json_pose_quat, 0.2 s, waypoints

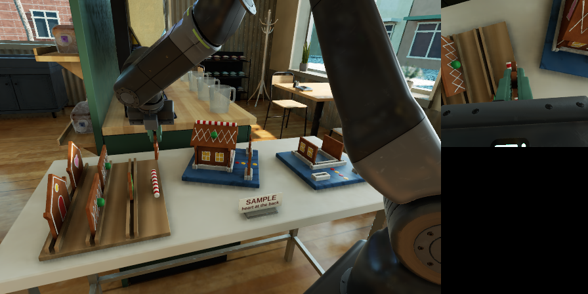R 666 129 164, 40 -22 -89, -49 -87 0, 8. Base. Camera 44 390 429, 71 -57 -41, -61 -79 4
{"arm": {"position": [0.666, 0.129, 0.164], "rotation": [0.059, 0.940, -0.246, 0.228], "gripper": 0.008}, "base": [0.000, 0.000, 0.000]}

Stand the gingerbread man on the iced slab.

{"arm": {"position": [0.638, 0.079, 0.174], "rotation": [0.073, 0.925, -0.299, 0.224], "gripper": 0.007}}
